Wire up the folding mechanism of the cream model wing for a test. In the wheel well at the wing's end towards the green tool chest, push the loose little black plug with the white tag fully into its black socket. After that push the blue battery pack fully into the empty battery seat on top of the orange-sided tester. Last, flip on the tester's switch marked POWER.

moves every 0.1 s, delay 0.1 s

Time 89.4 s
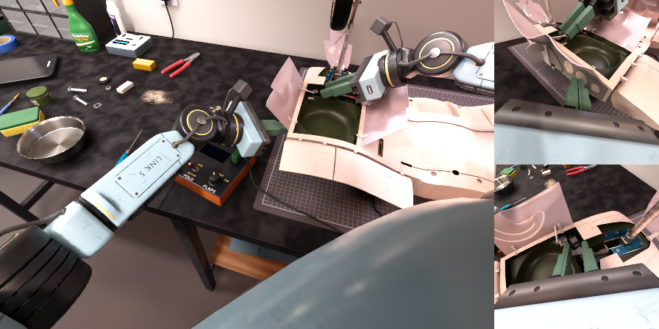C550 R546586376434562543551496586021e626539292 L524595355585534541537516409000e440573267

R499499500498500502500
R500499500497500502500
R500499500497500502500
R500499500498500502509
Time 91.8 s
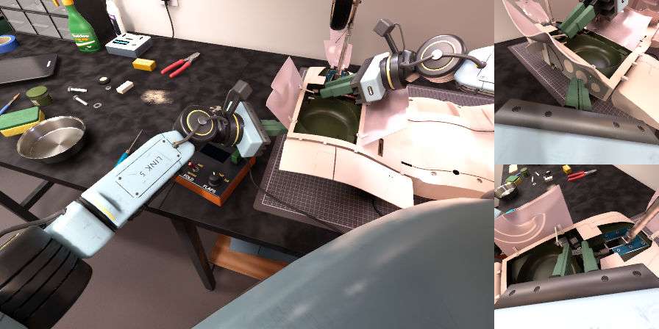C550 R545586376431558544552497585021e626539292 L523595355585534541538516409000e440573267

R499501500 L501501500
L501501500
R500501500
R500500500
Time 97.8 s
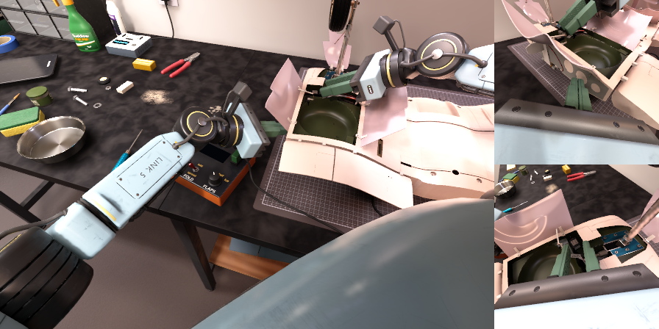C550 R545584376433559545552494585025e626539291 L523596355585534541537516409000e440573267

R500500500488503496500
R500500500486504495500
R500500500484504494500
R500501500484504494500
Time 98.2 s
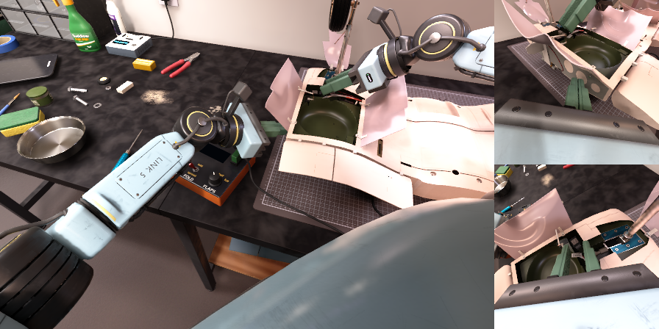C550 R545584376439570537555504583025e625537296 L523596355585534541538516409000e440573267

R500500500485503494500
R500500499487503495500
R500500499491502497500
R500500500494501498500
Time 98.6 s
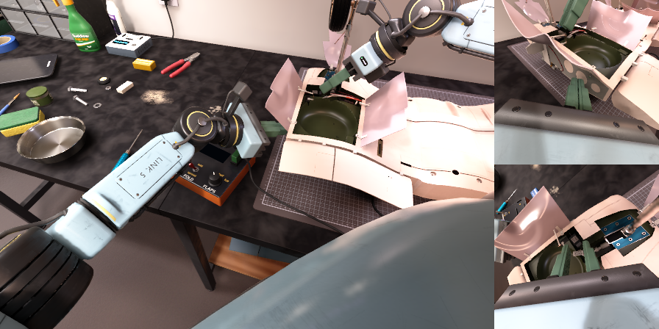C550 R545584376446580525560516578025e621534303 L523596355585534541538516409000e440573267

R500500500
hold
hold
hold
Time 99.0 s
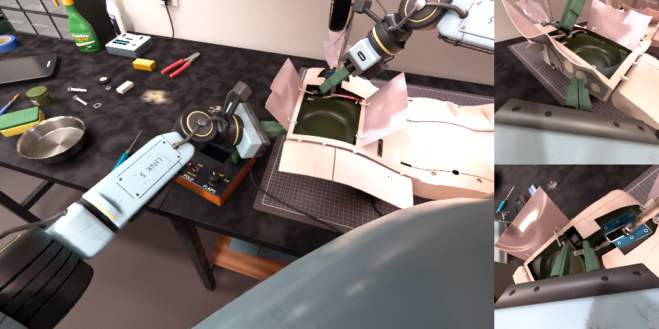C550 R545584375448583520562520576025e620534305 L523596355585534541537516409000e440573267

R500501500499500500500
R500503500497500500500
R501505499496500499500
R501506499496500499500
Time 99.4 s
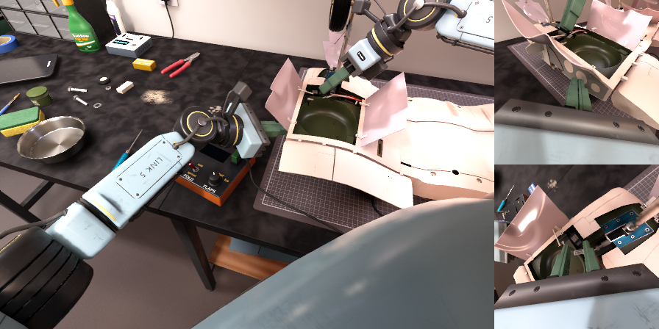C550 R545585375448584518562522576025e619534306 L523596355585534541537516409000e440573267

R500505499496500500500
R501504499
R501503499499499499500
R501503498
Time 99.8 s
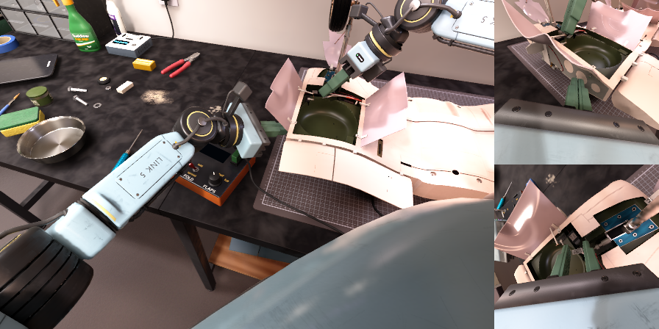C550 R546587375449585514562525574025e618533307 L523596355585534541538516409000e440573267

R500502499500500499500
hold
hold
R500500500500500500496
